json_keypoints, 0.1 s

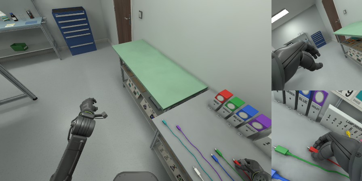R 206 -529 864, 24 10 -97, 39 -92 0, 14, tips 13 26 104, 19 53 105, 5 52 105, -8 34 55, -18 33 50. L 465 231 1016, 52 -3 -86, -76 -47 -45, 21, tips 12 -22 104, 20 -56 105, 5 -57 105, -8 -34 55, -18 -33 50. Base. Head 0 48. Camera 129 0 1513, 67 0 -74, 0 -100 0
{"right": {"points": [177.5, -540.8, 980.0, 199.2, -513.1, 864.0, 212.7, -544.5, 864.1], "thumb": [12.7, 26.1, 104.3], "index": [19.4, 53.3, 105.0], "middle": [5.1, 52.4, 104.9], "ring": [-8.2, 34.0, 55.1], "little": [-17.9, 33.0, 49.7]}, "left": {"points": [402.5, 233.8, 1118.6, 448.9, 221.0, 1006.7, 480.3, 240.5, 1025.2], "thumb": [12.2, -22.3, 104.4], "index": [20.2, -55.9, 105.1], "middle": [4.8, -56.6, 105.0], "ring": [-8.5, -34.3, 55.1], "little": [-18.1, -33.1, 50.2]}, "base": [0.0, 0.0, 0.000], "head": [0.001, 0.837]}

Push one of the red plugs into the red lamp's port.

{"right": {"points": [177.4, -541.0, 978.9, 200.2, -515.9, 862.9, 211.1, -541.3, 862.9], "thumb": [12.7, 30.0, 104.3], "index": [19.5, 49.8, 105.0], "middle": [5.1, 48.5, 104.9], "ring": [-8.2, 33.9, 54.5], "little": [-17.9, 33.1, 49.4]}, "left": {"points": [402.4, 233.9, 1118.6, 448.8, 221.0, 1006.8, 480.3, 240.5, 1025.3], "thumb": [12.3, -22.3, 104.5], "index": [19.7, -56.6, 105.1], "middle": [4.7, -57.2, 105.3], "ring": [-8.5, -34.2, 54.9], "little": [-18.0, -33.1, 50.3]}, "base": [0.1, 0.0, 0.000]}
